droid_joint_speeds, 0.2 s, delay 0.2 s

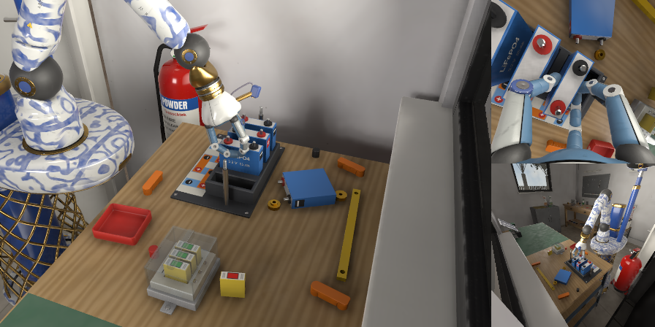R joints -12 18 -3 121 -9 17 106, 536 63 101, 41 0 -91, 2 -100 1, 20, tips 0 -29 147, 7 11 142, -7 10 142. Torso joints 482. Base. Camera 824 -711 692, -26 75 -61, 94 33 0

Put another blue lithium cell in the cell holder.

[0.01, -0.09, 0.01, -0.01, 0.02, 0.10, -0.02, 0.82, 0.000, -0.013, 0.001, 0.010, 0.007, 0.001, -0.011, 0.007, 0.002, 0.000, 0.000, 0.000, 0.00]
